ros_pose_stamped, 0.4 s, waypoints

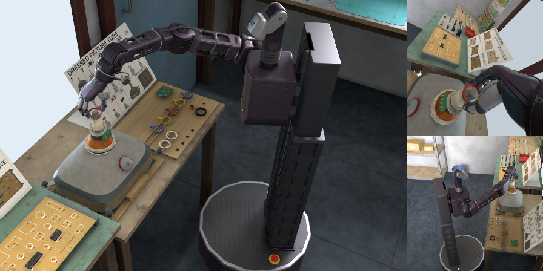R 613 157 1035, 0 2 -100, 80 60 1, 41, tips 12 12 105, 17 66 106, 3 67 105, -10 60 102, -23 62 92. Base. Camera 255 1304 2067, 0 -72 -70, -100 -3 3
pose: {position: {x: 0.6126, y: 0.1565, z: 1.0351}, orientation: {x: -0.447, y: -0.894, z: -0.008, w: 0.004}}
gripper: {position: 0.0413}
thumb: {thumb_x: 0.0124, thumb_y: 0.0125, thumb_z: 0.1047}
index: {index_x: 0.0173, index_y: 0.0661, index_z: 0.1057}
middle: {middle_x: 0.0029, middle_y: 0.0666, middle_z: 0.1049}
ring: {ring_x: -0.0102, ring_y: 0.0605, ring_z: 0.1019}
little: {little_x: -0.0232, little_y: 0.0624, little_z: 0.0919}
base: {forward: 0.0000, left: 0.0000, turn_left: 0.000}

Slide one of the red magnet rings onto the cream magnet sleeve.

pose: {position: {x: 0.6118, y: 0.1571, z: 1.0061}, orientation: {x: -0.447, y: -0.895, z: -0.007, w: 0.004}}
gripper: {position: 0.0264}
thumb: {thumb_x: 0.0126, thumb_y: 0.0166, thumb_z: 0.1044}
index: {index_x: 0.0171, index_y: 0.0632, index_z: 0.1055}
middle: {middle_x: 0.0030, middle_y: 0.0647, middle_z: 0.1045}
ring: {ring_x: -0.0102, ring_y: 0.0604, ring_z: 0.1019}
little: {little_x: -0.0231, little_y: 0.0622, little_z: 0.0919}
base: {forward: 0.0001, left: 0.0000, turn_left: 0.000}
